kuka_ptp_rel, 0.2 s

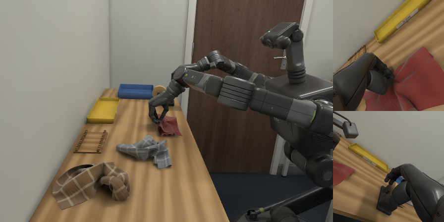R joints 132 84 -89 132 -122 69 -123, 527 -335 932, 42 -3 -91, 90 -7 42, 30, tips 15 24 124, 24 69 125, 6 70 125, -10 40 66, -21 39 59. L joints 122 -1 -98 71 71 -75 75, 641 -101 826, 0 0 -100, -100 2 0, 0, tips 15 -35 122, 21 -45 124, 4 -42 123, -12 -50 120, -28 -61 109. Torso joints 99. Base. Camera 710 984 1231, -9 -94 -32, -100 8 6

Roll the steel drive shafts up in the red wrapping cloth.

R: GRIP(30.2)
L: PTP_REL {A1 0.06, A2 0.06, A3 0.02, A4 0.25, A5 -0.01, A6 -0.10, A7 0.17}
L: GRIP(0.4)
L: SET_thumb({thumb_x -1.6, thumb_y 6.7, thumb_z 4.3})
L: SET_index({index_x 0.7, index_y -7.1, index_z 2.9})
L: SET_middle({middle_x -1.0, middle_y -5.2, middle_z 1.5})
L: SET_ring({ring_x -1.1, ring_y -3.9, ring_z 0.6})
L: SET_little({little_x 0.0, little_y -2.0, little_z 0.0})
